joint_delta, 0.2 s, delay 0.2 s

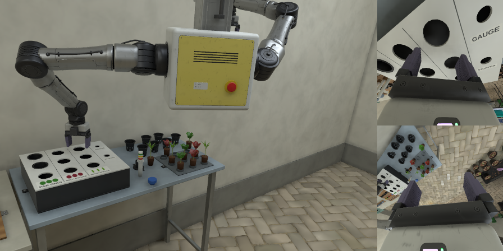R joints 131 37 -113 83 121 -98 41, 545 -248 654, 0 0 -100, 0 -100 0, 94. L joints 70 90 -118 113 67 -47 18, 270 508 141, 0 -1 -100, -25 -97 1, 76. Torso joints 511. Base. Camera -1066 306 706, 92 -22 -33, -20 -98 7

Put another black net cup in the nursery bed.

L500366538489488444657500 B500500500
